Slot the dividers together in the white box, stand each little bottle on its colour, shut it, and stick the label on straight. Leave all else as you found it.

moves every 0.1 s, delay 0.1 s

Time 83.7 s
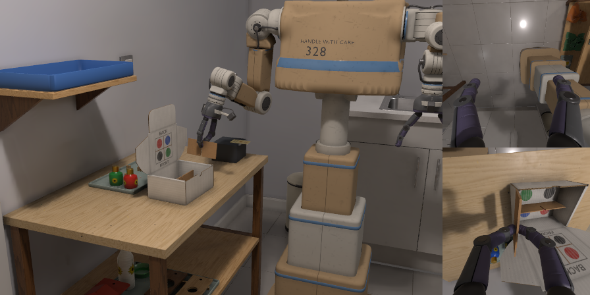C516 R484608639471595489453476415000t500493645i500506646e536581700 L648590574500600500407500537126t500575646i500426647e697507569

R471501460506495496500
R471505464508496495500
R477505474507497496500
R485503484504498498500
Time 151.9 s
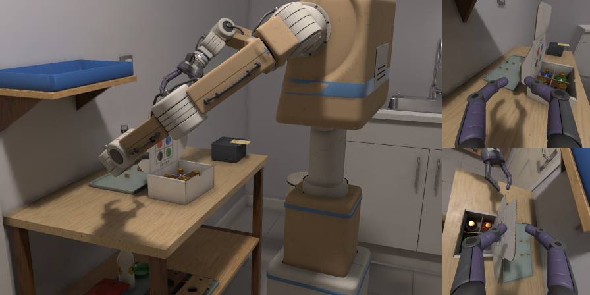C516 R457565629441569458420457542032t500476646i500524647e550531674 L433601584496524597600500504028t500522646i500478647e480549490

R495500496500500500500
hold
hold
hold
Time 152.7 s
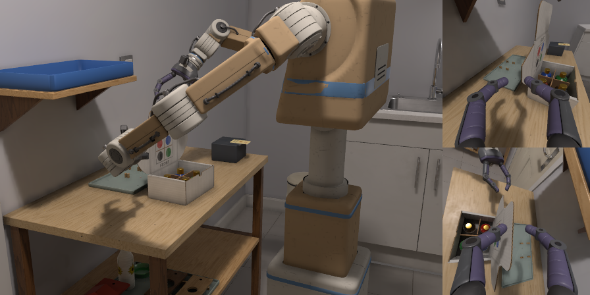C516 R454567627442570458420458542032t500476646i500524647e546529670 L433601584496525597600500504028t500522646i500478647e480549491

R501518501
R502517501
R502511500
hold
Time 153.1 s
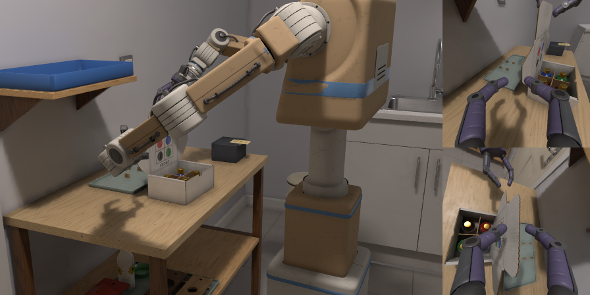C516 R454575628442570458419458542032t500476646i500524647e547533669 L433601584496525597600500504028t500522646i500478647e480549491

R502500500
hold
Rt500505500i500494500
hold
Rt500505500i500494500
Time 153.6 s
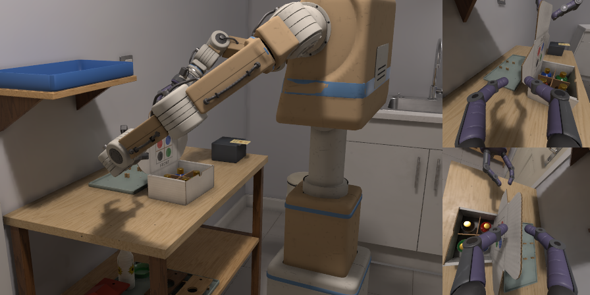C516 R454576628442569458420458542026t500478646i500521647e548534669 L433601584496525597600500504028t500522646i500478647e480549491

Rt500505500i500494500
Rt500505500i500494500
Rt500505500i500494500
Rt500505500i500494499
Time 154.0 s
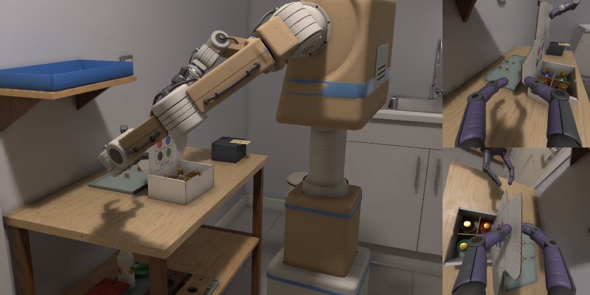C516 R454576628442569458420458542013t500485646i500514647e548534669 L433601584496525597600500504028t500522646i500478647e480549491

Rt500505500i500494499
Rt500505500i500495500
Rt500505500i500495500
Rt500502499i500496498
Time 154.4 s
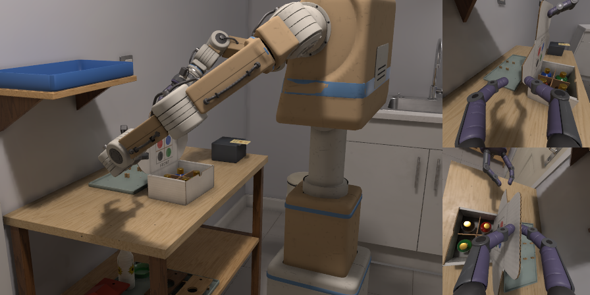C516 R454576628442569458420458542002t500490646i500509647e548534669 L433601584496525597600500504028t500522646i500478647e480549491

Rt500508496i500486493
Rt500514492i500478487
Rt500516491i500477486
R502498501t500516492i500477487
hold
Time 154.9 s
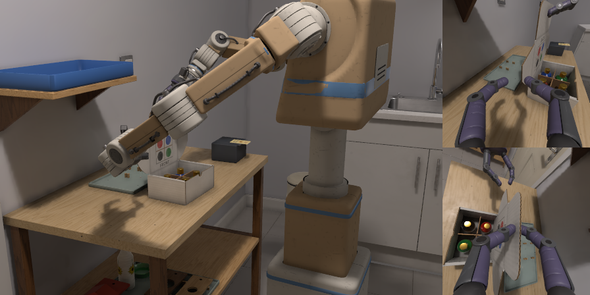C516 R454576628442570458420458542000t500492645i500507646e547534669 L433601584496525597600500504028t500522646i500478647e480549491

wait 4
R503497501
hold
hold
hold
R506499498501500502500
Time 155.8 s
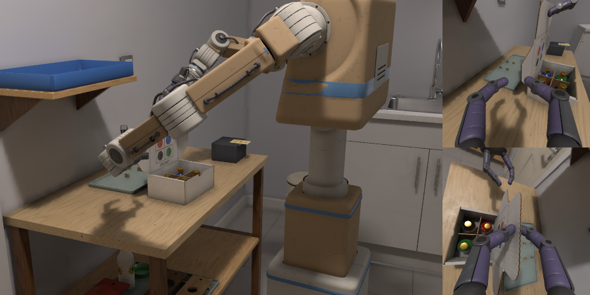C516 R454576628442570458420458542000t500492645i500507646e548534669 L433601584496525597600500504028t500522646i500478647e480549491

R512499495502500504500
R518501492503500507500
R521502491505500510500
R518502492506500512500
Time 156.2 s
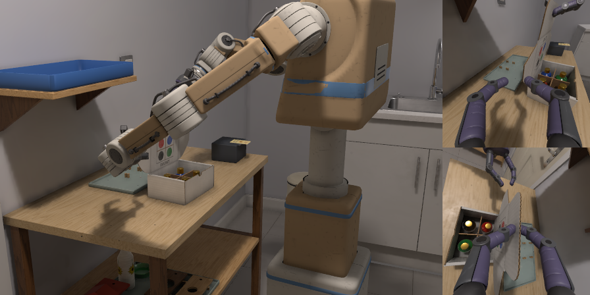C516 R458576626438567460422452541000t500492645i500507646e552539671 L433601584496525597600500504028t500522646i500478647e480549491

R512503494507499514500
R509505496507499516500
R509506496507500516500e526521504
R509509496508500516500
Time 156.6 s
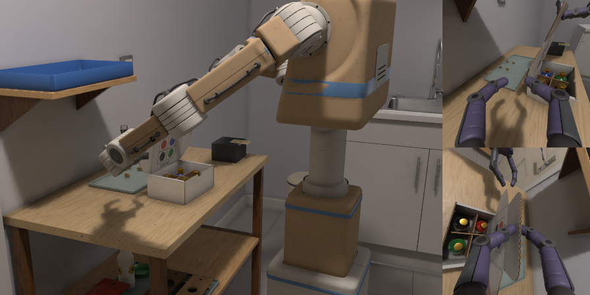C516 R463578623425557466434433534000t500492645i500507646e563550674 L433601584496525597600500504028t500522646i500478647e480549491

R509512496509500516500
R508515497509500516500
R506518498508500516500t500511494
R504521499509500516500
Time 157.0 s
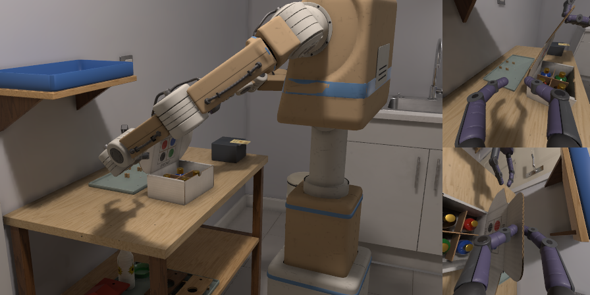C516 R466580621413541472452416525000t500495644i500509646e574558674 L433601584496525597600500504028t500522646i500478647e480549491

R503520500509501516500t500509496i500473486
R502519500509501517500
R501519501509501517500t500512494
R499519502509501516500
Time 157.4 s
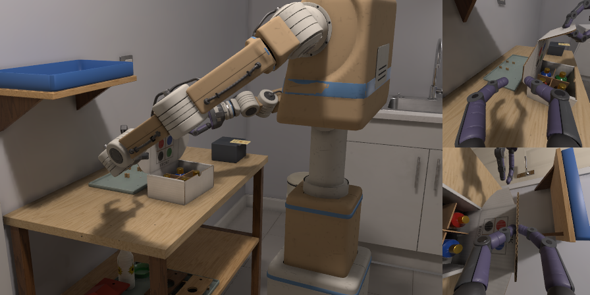C516 R467587621405522476474404514000t500494645i500507646e582567668 L433601584496525597600500504028t500522646i500478647e480549491

R498520503508501516500
R495521504508500516500
R494522505508500515500
R494519505507501512500
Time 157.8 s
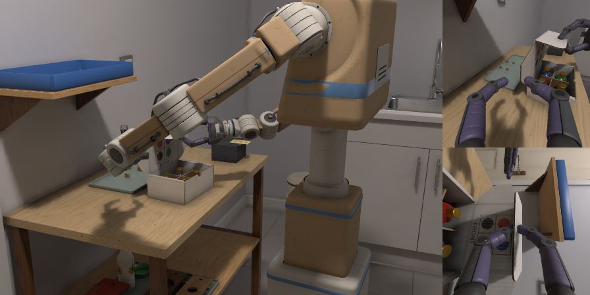C516 R466595622402501478499400502000t500493645i500507646e581572658 L433601584496525597600500505028t500522646i500478647e480549491

R496515503505501508500t500511495i500481491
R499510502t500504498i500493497
Rt500500499i500500499
Rt500497499i500501499
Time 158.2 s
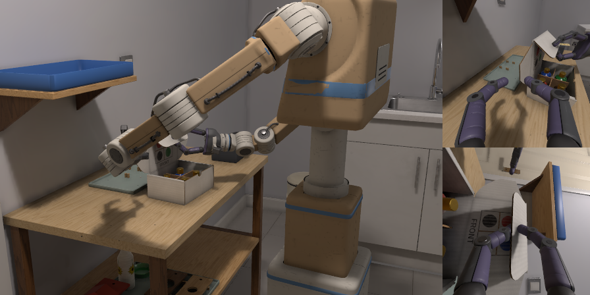C516 R463599623403488478513401494000t500492646i500509646e577574649 L433601584496525597600500505028t500522646i500478647e480549491

R501502500500500499500t500495500i500502499
Rt500494500i500503499
hold
Rt500498500
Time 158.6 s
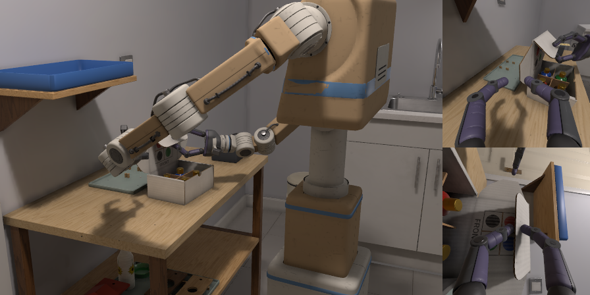C516 R463601623403489479512401494012t500487645i500515647e577574649 L433601584496525597600500504028t500522646i500478647e480549491

Rt500499501i500499500
Ri500498500
Ri500497500
hold
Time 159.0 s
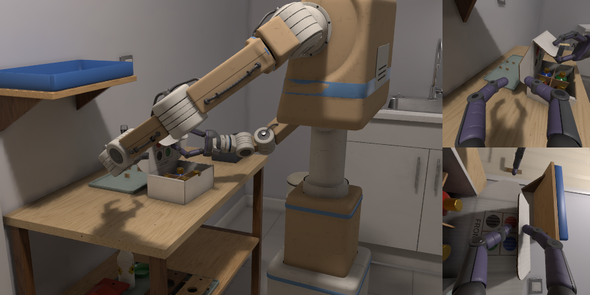C516 R463601623403489478512401494017t500485646i500518647e577574649 L433601584496525597600500504028t500522646i500478647e480549491

Ri500496499
Ri500495499
R502499501500499500500
R504499501501499500500t500493500i500501499
R510499503503499500500i500503499
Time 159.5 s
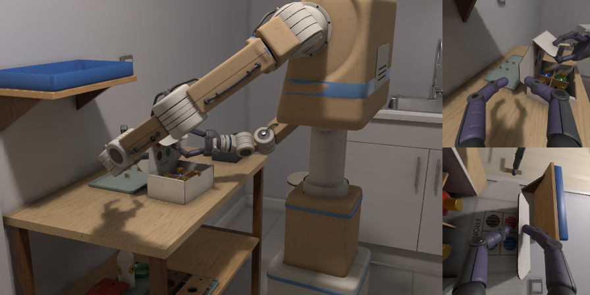C516 R464601623403490478512401494017t500484646i500518647e577574649 L433601584496525597600500504028t500522646i500478647e480549491

R518498505505499499500
R526496508510499497500i500501499
R530496510514498497500e520489537
R528496514516497498500i500499499
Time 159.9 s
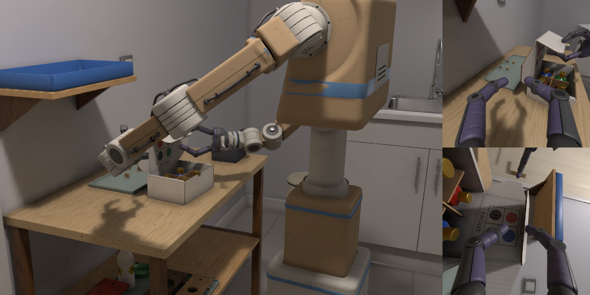C516 R472601625403496475509402482029t500478646i500523647e583573657 L433601584496525597600500504028t500522646i500478647e480549491

R521497516517496500500
R514497518517495501500i500498499
R510497519517495502500i500499500
R509498520517495502500
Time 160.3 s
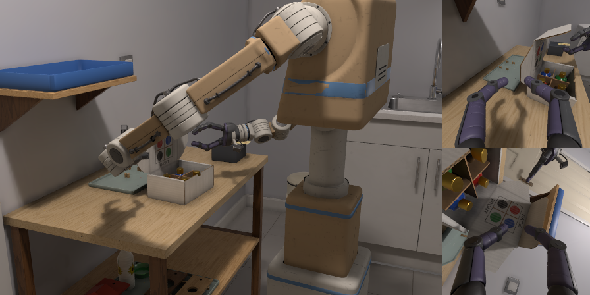C516 R480600633405504470510410458028t500478646i500522646e589566671 L433601584496525597600500504028t500522646i500478647e480549491

R509498520517495503500
R509498520517495502500
R509498521518495502500
R508498520517494503500
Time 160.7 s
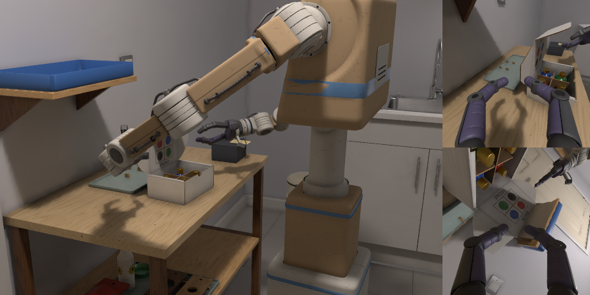C516 R484600642407510465516425436028t500478646i500522646e592559680 L433601584496525597600500504028t500522646i500478647e480549491

R505498520517494503500
R503499521517493503500
R501499521516493504500
R499499521516493505500
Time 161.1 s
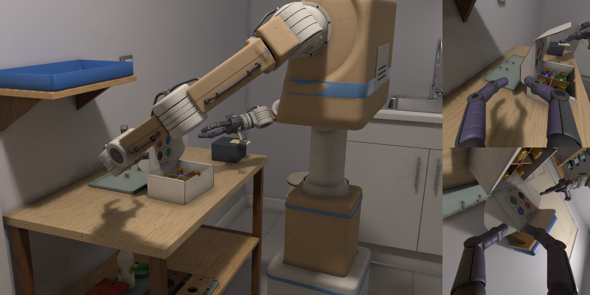C516 R486600651410515459527444421028t500478646i500522646e592553686 L433601585496525597600500504028t500522646i500478647e480549491

R498499521516492505500
R498498521516492505500
R497498520516492505500
R494499518515493505500
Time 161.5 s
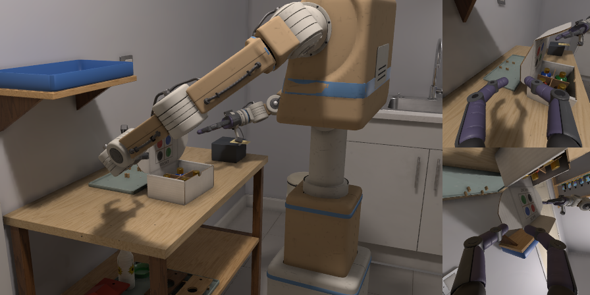C516 R485600660414519453540467414028t500478646i500522646e589548689 L433601585496525597600500505028t500522646i500478647e480549491

R490499515515493505500
R486499511515493506500
R483499508514493506500
R486499504510495504500
